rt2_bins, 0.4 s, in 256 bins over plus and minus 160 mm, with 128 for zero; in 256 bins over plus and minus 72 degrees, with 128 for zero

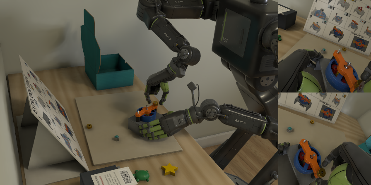R 397 1 911, 0 0 -100, 87 -50 0, 16, tips 15 25 124, 15 69 126, 6 44 70, -10 40 64, -21 39 58. L 423 49 848, 41 -74 -53, -88 -48 -1, 96, tips 16 16 120, 22 -111 121, 5 -110 125, -11 -103 123, -28 -104 103. Base. Camera 826 994 1529, -30 -83 -48, -95 32 5

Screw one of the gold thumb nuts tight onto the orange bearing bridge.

0 128 127 130 128 128 202 212 128 128 128 128 128 128 128 128 130 128 128 129 128 128 129 128 128 128 128 128 128 0 128 128 128 128 128 128 128 128 128 128 128 128 128 128 128 128 128 128
